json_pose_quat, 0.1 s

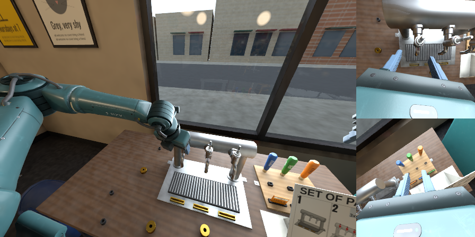R 498 -404 380, 49 -18 -85, -34 -94 1, 31. L 449 114 272, 42 -10 -90, -23 -97 0, 69. Base. Head 15 30. Camera 116 24 606, 83 23 -51, 26 -96 0
{"right": {"position": [0.498, -0.404, 0.380], "rotation": [0.050, 0.948, -0.167, 0.265], "gripper": 0.031}, "left": {"position": [0.449, 0.114, 0.272], "rotation": [0.026, 0.968, -0.115, 0.220], "gripper": 0.069}, "base": [0.000, 0.000, 0.000], "head": [0.267, 0.531]}

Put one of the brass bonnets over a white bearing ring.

{"left": {"position": [0.414, 0.125, 0.233], "rotation": [0.012, 0.983, -0.058, 0.176]}}
